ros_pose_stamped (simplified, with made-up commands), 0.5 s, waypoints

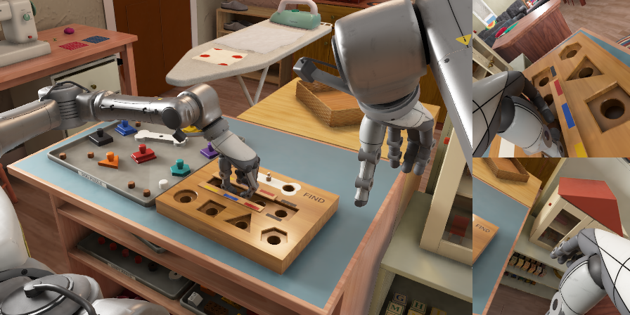R 529 -322 291, 0 0 -100, 100 0 0, 104, tips 9 -10 133, 25 112 135, 7 113 135, -11 113 131. L 616 41 36, 1 -5 -100, -26 96 -5, 2, tips 17 -37 122, 19 -64 124, 7 -47 74, -11 -45 65. Camera 33 -536 611, 61 61 -50, 71 -70 1
right_pose: {position: {x: 0.5287, y: -0.3218, z: 0.2912}, orientation: {x: -0.707, y: -0.707, z: 0.001, w: 0.001}}
right_gripper: {position: 0.1037}
right_thumb: {thumb_x: 0.0088, thumb_y: -0.0100, thumb_z: 0.1331}
right_index: {index_x: 0.0249, index_y: 0.1122, index_z: 0.1349}
right_middle: {middle_x: 0.0065, middle_y: 0.1127, middle_z: 0.1353}
right_ring: {ring_x: -0.0114, ring_y: 0.1131, ring_z: 0.1313}
left_pose: {position: {x: 0.6163, y: 0.0407, z: 0.0356}, orientation: {x: -0.132, y: 0.991, z: -0.026, w: 0.002}}
left_gripper: {position: 0.0019}
left_thumb: {thumb_x: 0.0175, thumb_y: -0.0374, thumb_z: 0.1223}
left_index: {index_x: 0.0186, index_y: -0.0641, index_z: 0.1236}
left_middle: {middle_x: 0.0072, middle_y: -0.0469, middle_z: 0.0742}
left_ring: {ring_x: -0.0108, ring_y: -0.0446, ring_z: 0.0653}

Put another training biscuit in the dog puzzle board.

right_pose: {position: {x: 0.5286, y: -0.3217, z: 0.2913}, orientation: {x: -0.707, y: -0.707, z: 0.001, w: 0.000}}
left_pose: {position: {x: 0.6168, y: 0.0410, z: 0.0466}, orientation: {x: -0.133, y: 0.991, z: -0.025, w: 0.002}}
left_gripper: {position: 0.0069}
left_thumb: {thumb_x: 0.0164, thumb_y: -0.0330, thumb_z: 0.1224}
left_index: {index_x: 0.0176, index_y: -0.0688, index_z: 0.1237}
left_middle: {middle_x: 0.0072, middle_y: -0.0468, middle_z: 0.0761}
left_ring: {ring_x: -0.0108, ring_y: -0.0436, ring_z: 0.0683}
